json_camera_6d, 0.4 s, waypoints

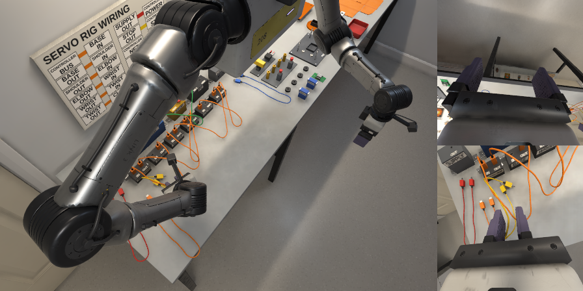R -138 123 891, -41 -7 91, 79 -53 32, 23. L 506 -47 978, 0 51 86, -61 68 -40, 94. Base. Camera 1760, 0 -51 -86
{"right": {"position": [-0.138, 0.123, 0.891], "rotation": [-0.457, -0.846, -0.274, 0.788, -0.528, 0.315], "gripper": 0.023}, "left": {"position": [0.506, -0.047, 0.978], "rotation": [0.789, 0.526, -0.318, -0.615, 0.678, -0.404], "gripper": 0.094}, "base": [0.000, 0.000, 0.000]}

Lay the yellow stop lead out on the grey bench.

{"right": {"position": [-0.137, 0.123, 0.891], "rotation": [-0.458, -0.846, -0.272, 0.789, -0.528, 0.315], "gripper": 0.000}, "left": {"position": [0.506, -0.046, 0.978], "rotation": [0.789, 0.527, -0.318, -0.615, 0.677, -0.403], "gripper": 0.094}, "base": [0.000, 0.000, 0.000]}
